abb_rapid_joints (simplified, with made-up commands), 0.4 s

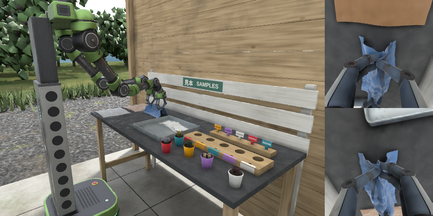R joints -14 30 68 -13 -60 -159, 701 -86 875, 0 0 -100, -100 6 0, 0, tips 0 -5 141, 12 7 144, -12 7 144. L joints -13 32 67 -8 -59 -168, 713 86 883, 0 0 -100, 100 -5 0, 0, tips 0 3 141, 12 -7 146, -12 -11 144. Torso joints 654. Base. Camera -304 -1478 1320, 57 78 -25, 81 -59 -1
T_ROB_R: MoveAbsJ [-14.4,29.7,68.3,-13.4,-59.7,-159.3], v10, fine, tool0;
T_ROB_R: g_MoveTo 0.0;
T_ROB_R: Set_thumb [0.0,-5.3,141.0];
T_ROB_R: Set_index [11.5,6.8,143.8];
T_ROB_R: Set_middle [-11.5,6.5,144.1];
T_ROB_L: MoveAbsJ [-13.2,31.7,66.5,-8.0,-58.7,-167.7], v10, fine, tool0;
T_ROB_L: g_MoveTo 0.0;
T_ROB_L: Set_thumb [0.0,2.6,140.5];
T_ROB_L: Set_index [11.5,-7.3,145.6];
T_ROB_L: Set_middle [-11.5,-11.1,143.5];
Set_torso [654.3];
Set_base [0.0,0.0,0.0];

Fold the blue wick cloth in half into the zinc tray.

T_ROB_R: MoveAbsJ [-14.3,29.4,74.1,-12.1,-64.9,-161.8], v80, fine, tool0;
T_ROB_R: Set_thumb [0.0,14.4,129.1];
T_ROB_R: Set_index [11.5,-10.0,134.9];
T_ROB_R: Set_middle [-11.5,-11.3,135.1];
T_ROB_L: MoveAbsJ [-13.4,31.1,72.5,-8.1,-64.2,-167.8], v80, fine, tool0;
T_ROB_L: Set_thumb [0.0,-16.1,129.2];
T_ROB_L: Set_index [11.5,15.5,133.5];
T_ROB_L: Set_middle [-11.5,3.8,136.5];
